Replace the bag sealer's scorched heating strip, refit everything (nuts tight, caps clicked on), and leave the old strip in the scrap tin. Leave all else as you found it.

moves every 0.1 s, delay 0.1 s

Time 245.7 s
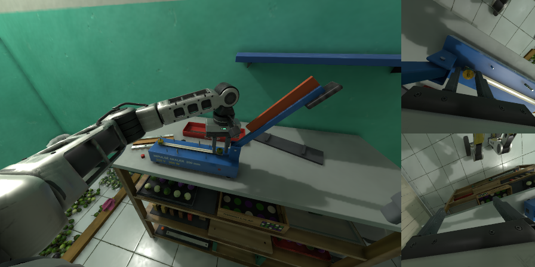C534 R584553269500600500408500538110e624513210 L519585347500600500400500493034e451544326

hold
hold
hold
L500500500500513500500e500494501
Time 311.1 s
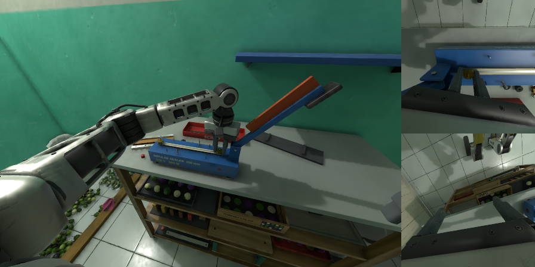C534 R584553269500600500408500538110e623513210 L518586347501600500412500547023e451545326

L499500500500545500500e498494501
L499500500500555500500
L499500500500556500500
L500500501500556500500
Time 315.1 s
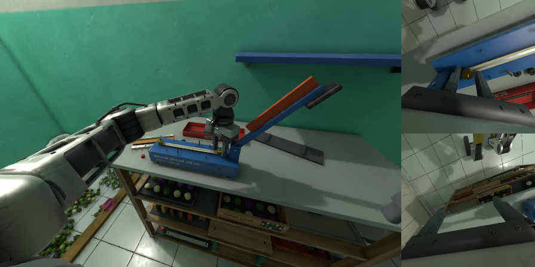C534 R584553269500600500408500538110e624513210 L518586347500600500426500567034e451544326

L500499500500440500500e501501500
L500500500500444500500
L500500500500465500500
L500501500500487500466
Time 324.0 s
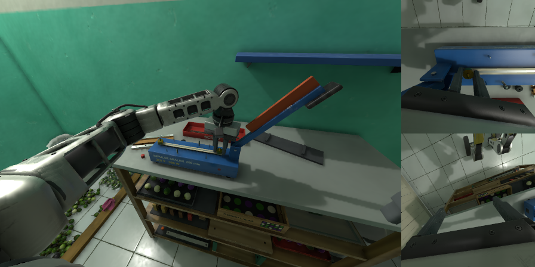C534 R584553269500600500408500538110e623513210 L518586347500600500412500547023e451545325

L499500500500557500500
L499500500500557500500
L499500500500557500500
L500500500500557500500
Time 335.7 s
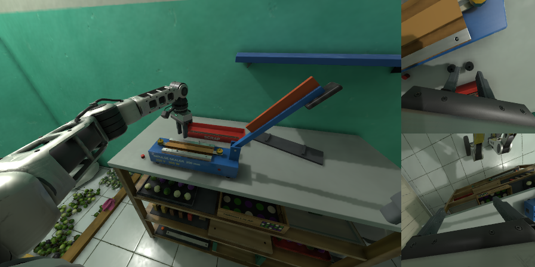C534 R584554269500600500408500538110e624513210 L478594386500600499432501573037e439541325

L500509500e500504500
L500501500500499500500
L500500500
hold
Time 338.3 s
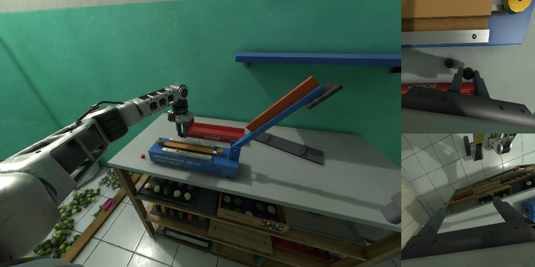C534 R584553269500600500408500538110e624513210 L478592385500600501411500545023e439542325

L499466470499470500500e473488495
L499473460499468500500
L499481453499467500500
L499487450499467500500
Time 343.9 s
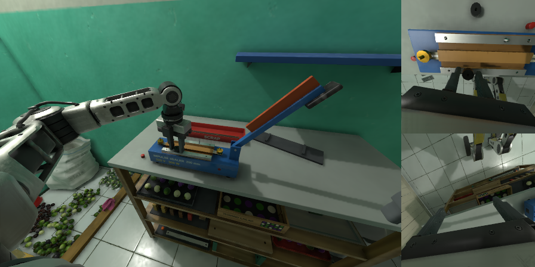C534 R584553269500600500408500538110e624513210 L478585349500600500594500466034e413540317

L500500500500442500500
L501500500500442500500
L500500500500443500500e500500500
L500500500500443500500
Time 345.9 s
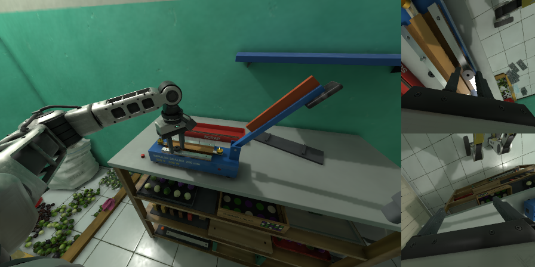C534 R584553269500600500408500538110e624513210 L478584349500600500426500433034e414542317

L500500500500443500500
L501500500500446500500e500499500
L500500500500466500500
L500500500500487500466
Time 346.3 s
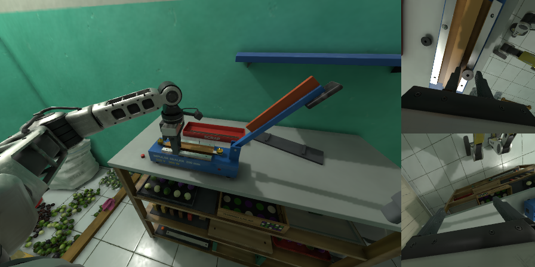C534 R584553269500600500408500538110e624513210 L478585349500600500495500400034e414543317

L500500500
hold
hold
L500500500500504500500
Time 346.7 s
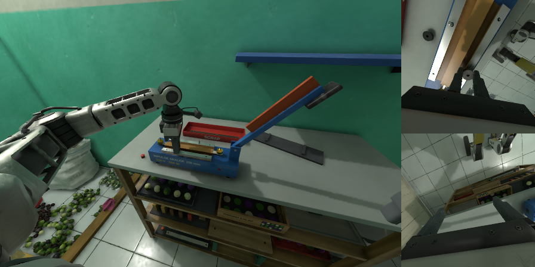C534 R584553269500600500408500538110e624513210 L478585349500600500500500400023e414543317

L500500500500524500500
L500500500500545500500
L500500500500555500500
L500500500500557500500
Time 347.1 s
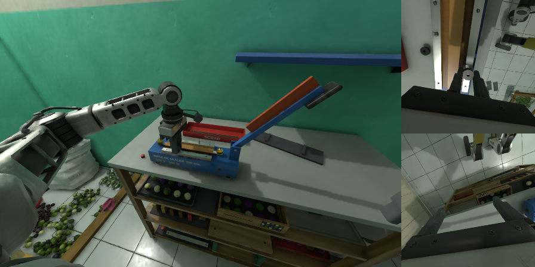C534 R584553269500600500408500538110e624513210 L478585349500600500457500409023e414543317

L500500500500557500500
L500500500500557500500e499496500
L500500500500558500500
L500500500500558500500
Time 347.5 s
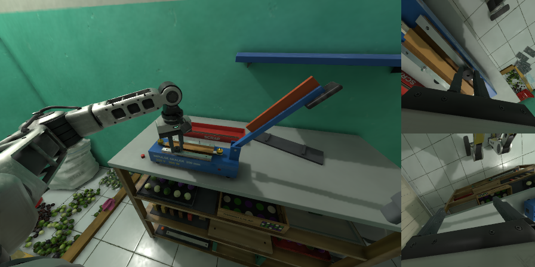C534 R584553269500600500408500538110e624513210 L478585349500600500404500471023e414543317

L500500500500557500500
L500500500500557500500
L500500500500558500500
L500500500500558500500e499496500
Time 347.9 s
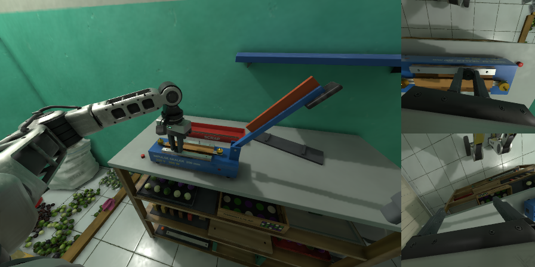C534 R584553269500600500408500538110e624513210 L477585349500600500415500553023e414542317

L500500500500557500500
L500500500500557500500
L500500500500557500500
L500500500500558500500
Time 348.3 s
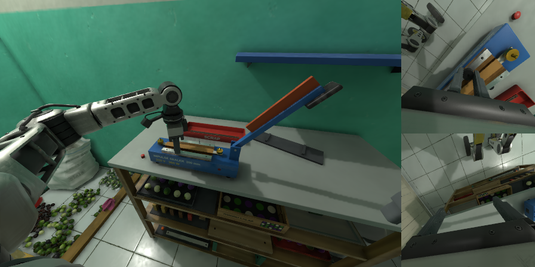C534 R584553269500600500408500538110e624513210 L477585349500600500483500599023e414541317

L500500500500558500500
L500500500500557500500e499495500
L500500499500557500500
L500500499500557500500
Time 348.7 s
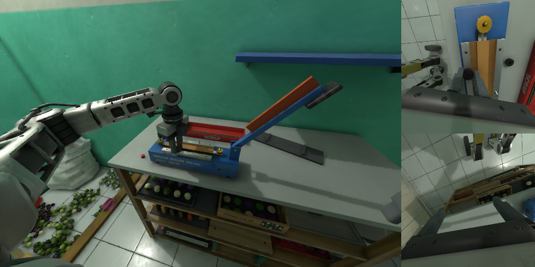C534 R584553269500600500408500538110e624513210 L477585349500600500563500578023e414541317

L500500499500558500500
L500500499500558500500
L500500499500557500500
L500500499500557500500
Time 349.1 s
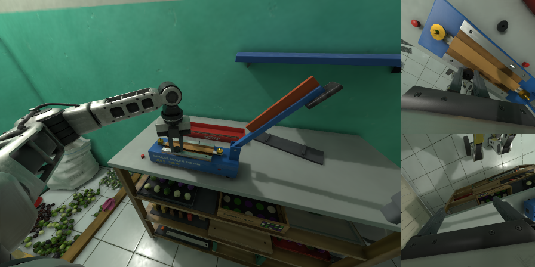C534 R584553269500600500408500538110e624513209 L477585349500600500600500504023e413541317

L500500499500558500500e499495500
L500500499500554500500
L500500499500534500500
hold
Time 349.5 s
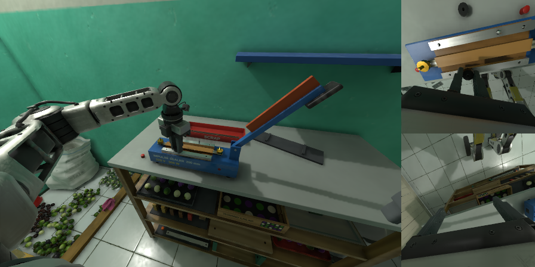C534 R584553269500600500408500538110e624513210 L478585349500600500574500432023e413539317

L500500499500502500500
hold
L500500499500500500511
hold
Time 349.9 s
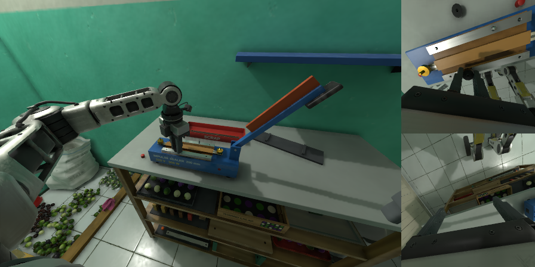C534 R584553269500600500408500538110e624513210 L478585349500600500570500429023e413539317

hold
hold
L500500501500496500500
L500500501500476500500
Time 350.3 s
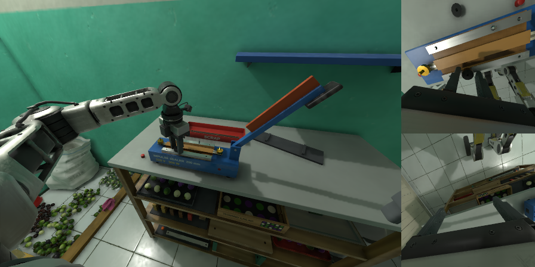C534 R584553269500600500408500538110e624513210 L478585349500600500571500429034e413539317

L500500500500455500500
L500500500500445500500
L500500500500443500500
L500500500500442500500
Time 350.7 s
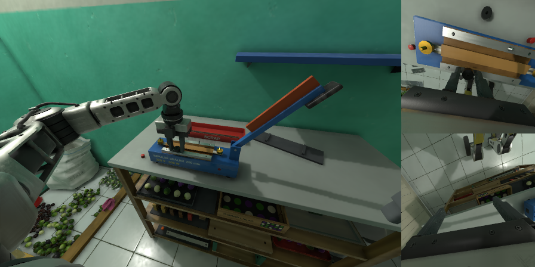C534 R584553269500600500408500538110e624513210 L478585349500600500599500486034e413540317

L500500500500443500500e500499500
L500500500500443500500
L500500500500443500500
L500500500500443500500
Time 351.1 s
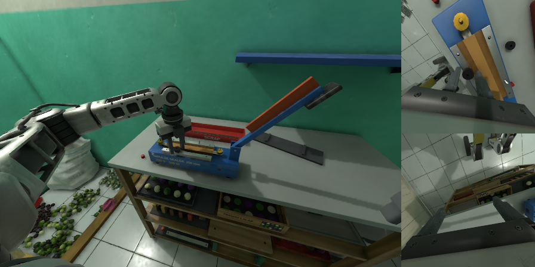C534 R584554269500600500408500538110e624513210 L478585349500600500576500565034e414541317

L500500500500442500500
L500500500500442500500e500500500
L500500500499443500500
L500500500499443500500
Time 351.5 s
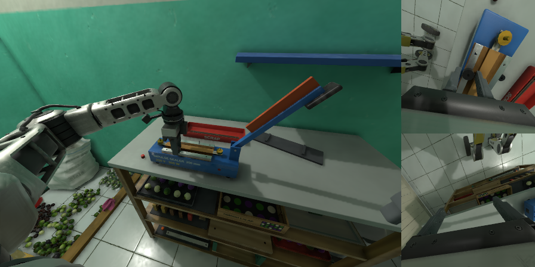C534 R584554269500600500408500538110e624513210 L478585349500600500502500600034e414542317

L500500499500443500500
L500500500500443500500e500500500
L500500500500443500500
L500500500500442500500
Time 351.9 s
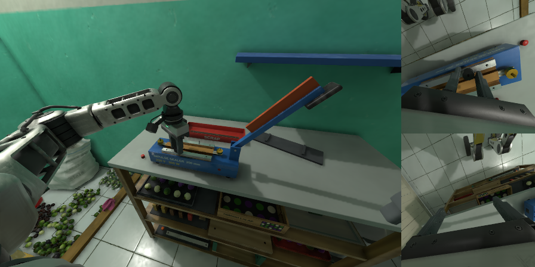C534 R584554269500600500408500538110e624513210 L478585349500600500427500568034e414542317

L500500500500442500500e500500500
L500500500500443500500
L500500500500443500500
L500500500500443500500
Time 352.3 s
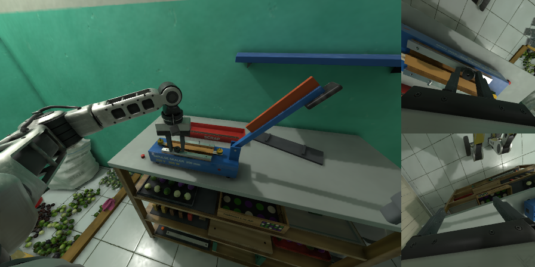C534 R584554269500600500408500538110e624513210 L477585349500600500401500490034e414542317

L500500500500443500500e500500500
L500500500500443500500
L500500500500442500500
L500500500500442500500
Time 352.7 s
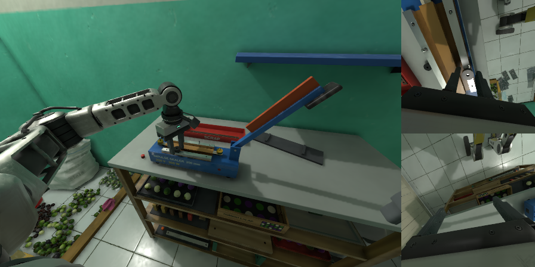C534 R584553269500600500408500538110e624513210 L477585349500600500442500419034e414543317

L500500500500447500500
L500500500500466500500e499497500
L500500500500487500466
hold
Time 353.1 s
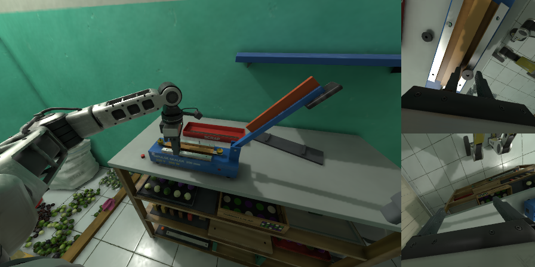C534 R584553269500600500408500538110e624513210 L477585349500600500500500400033e414543317

hold
hold
L500500500500504500500
L500500500500524500500
L500500500500545500500
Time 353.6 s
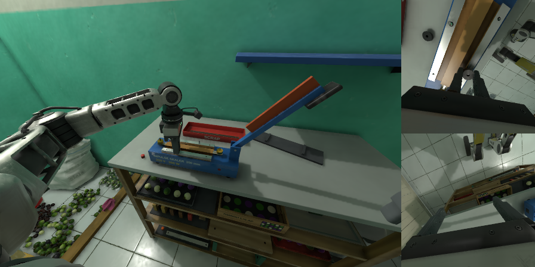C534 R584553269500600500408500538110e624513210 L477585349500600500498500400023e414543317

L500500500500555500500
L500500500500557500500
L500500500500557500500
L500500499500557500500
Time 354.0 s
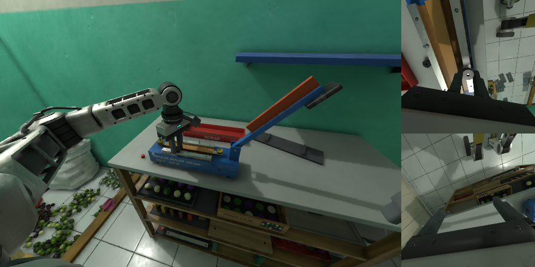C534 R584553269500600500408500538110e624513210 L477585349500600500431500427023e414543317

L500500499500558500500e499496500
L500500499500558500500
L500500499500557500500
L500500499500557500500
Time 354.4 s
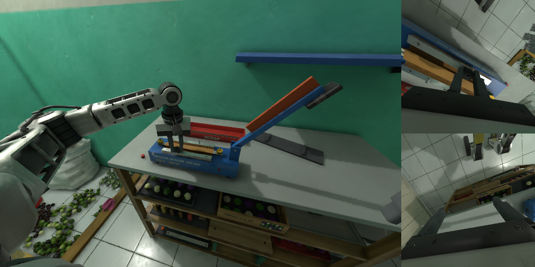C534 R584553269500600500408500538110e624513210 L477585349500600500400500503023e414542317

L500500499500558500500
L500500499500558500500
L500500499500557500500e499496500
L500500499500557500500
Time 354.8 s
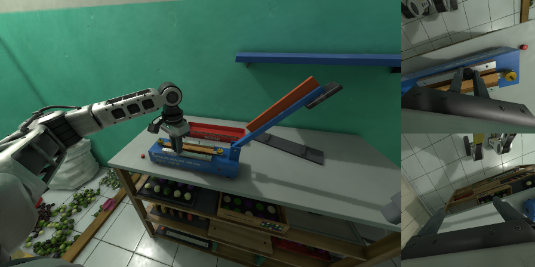C534 R584553269500600500408500538110e624513210 L478585349500600500436500577023e414542317

L500500500500558500500
L500500500500558500500
L500500500500557500500
L500500500500557500500
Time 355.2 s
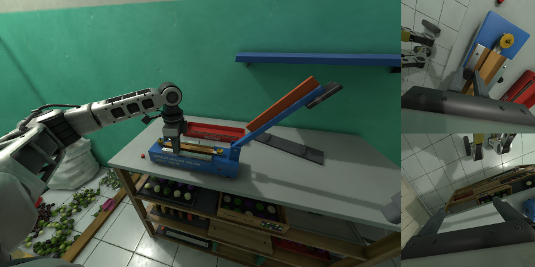C534 R584553269500600500408500538110e624513210 L478585349500600500515500599023e414541317

L500500500500558500500e499495500
L500500500500558500500
L500500500500557500500
L500500500500557500500
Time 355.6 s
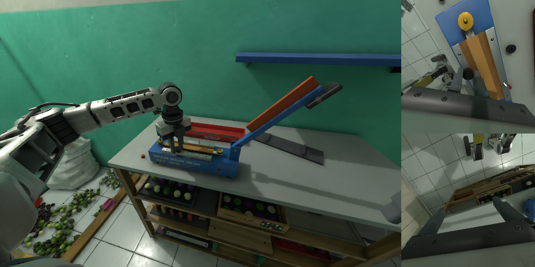C534 R584553269500600500408500538110e624513210 L478585349500600500584500554023e414540317

L500500500500557500500
L500500500500557500500
L500500500500558500500
L500500500500554500500e499495500
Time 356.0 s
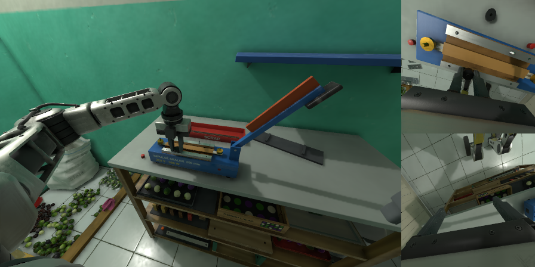C534 R584553269500600500408500538110e624513210 L478585349500600500596500473023e414541317

L500500500500534500500
hold
L500500500500502500500
hold
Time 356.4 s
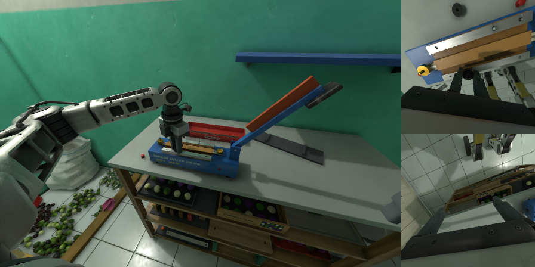C534 R584553269500600500408500538110e624513210 L477585349500600500571500429023e413539317

hold
L500500500500500500511
hold
hold
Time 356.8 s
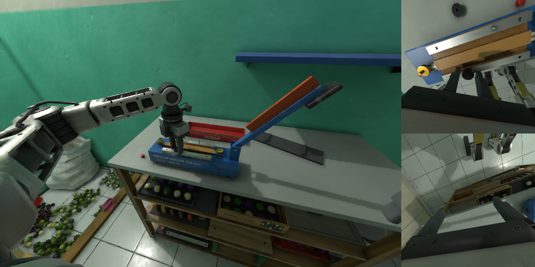C534 R584553269500600500408500538110e624513210 L477585349500600500570500429034e413539317

hold
L500500500500496500500
L500500500500476500500
L500500500500455500500
L500500500500445500500
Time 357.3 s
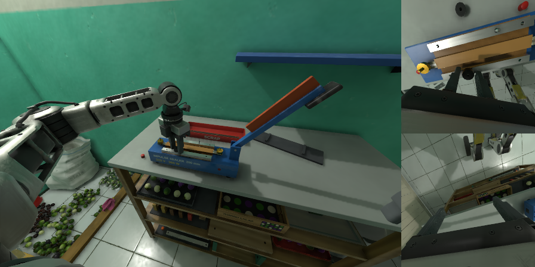C534 R584553269500600500408500538110e624513210 L477585349500600500580500440034e413539317

L500500500500443500500
L500500500500443500500
L500500500500443501500
L500500500500443501500e502500501
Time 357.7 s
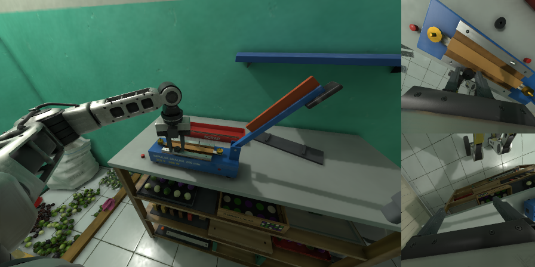C534 R584553269500600500408500538110e624513210 L477585349500600500598500518034e413541317

L500500500500443500500
L500500500500443500500
L500500500500442500500e500500500
L501500500500442500500
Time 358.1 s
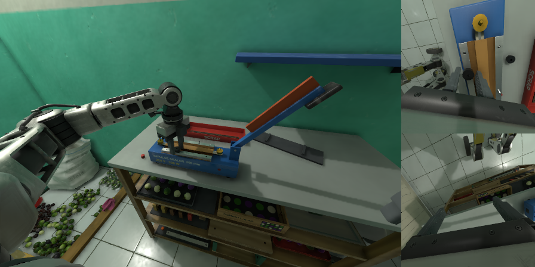C534 R584553269500600500408500538110e624513210 L477585349500600500552500585034e414542317

L500500500500443500500
L500500500500443500500
L500500500500443500500e500500500
L500500499500443500500
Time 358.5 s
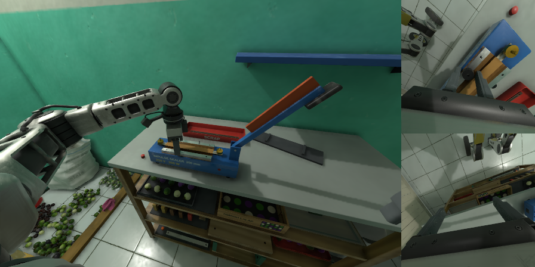C534 R584553269500600500408500538110e624513210 L478585349500600500470500596034e414542317

L500500500500442500500
L500500500500442500500
L500500500500443500500e500500500
L500500500500443500500
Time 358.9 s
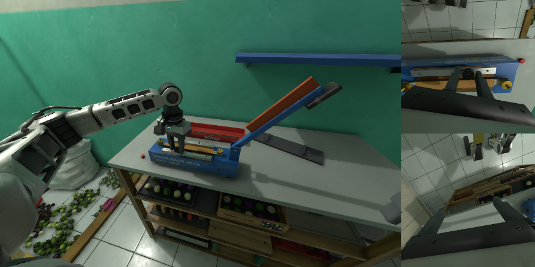C534 R584554269500600500408500538110e624513210 L478585349500600500409500541034e414543317

L500500500500443500500
L500500500500443500500
L500500500500443500500e499498500
L500500500500443500500
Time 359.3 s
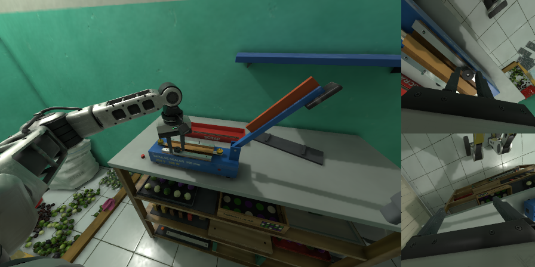C534 R584554269500600500408500538110e624513210 L478585349500600500409500459034e414543317

L500500500500442500500
L500500500500442500500
L500500500501447500500
L500500500501466500500
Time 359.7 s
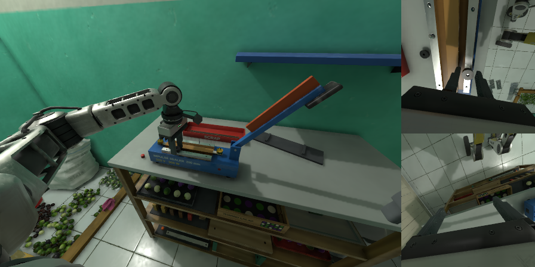C534 R584553269500600500408500538110e624513210 L477585349500600500470500405034e414543317

L500500500500487500466
hold
hold
hold
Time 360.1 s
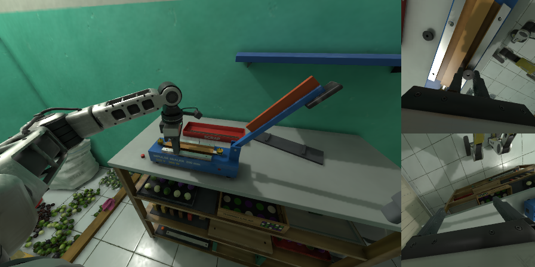C534 R584553269500600500408500538110e624513210 L477585349500600500500500400023e414544317

L500500500500504500500
L500500500500524500500
L500500500500545500500
L500500500500555500500e499496500
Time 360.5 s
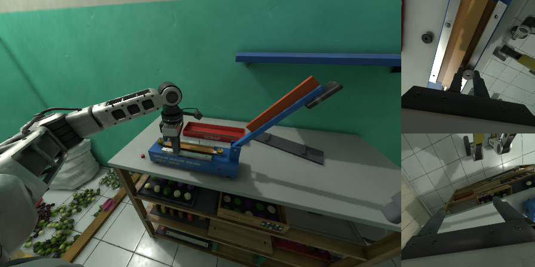C534 R584553269500600500408500538110e624513210 L477585349500600500486500401023e414544317

L500500500500557500500
L500500500500557500500
L500500500500557500500
L500500500500558500500
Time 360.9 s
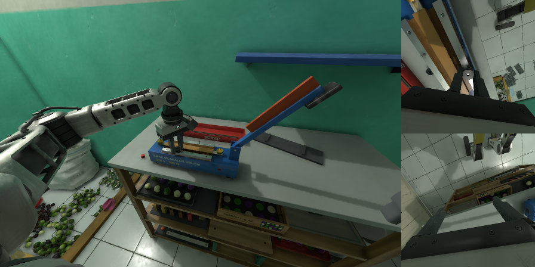C534 R584553269500600500408500538110e624513210 L477585349500600500418500443023e414543317

L500500499500558500500e501496501
L500500499500557500500
L500500499500557500500
L500500500500558500500
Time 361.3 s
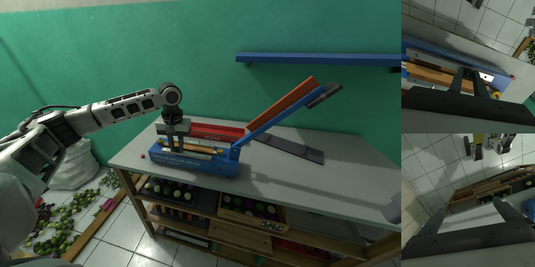C534 R584553269500600500408500538110e624513210 L478585349500600500403500524023e414542317

L500500500500558500500
L500500500500557500500
L500500500500557500500e499496500
L500500500500557500500
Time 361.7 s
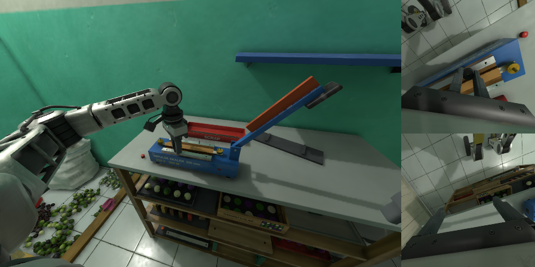C534 R584553269500600500408500538110e624513210 L478585349500600500454500589023e414542317

L500500500500557500500
L500500500500558500500
L500500500500558500500
L500500500500557500500
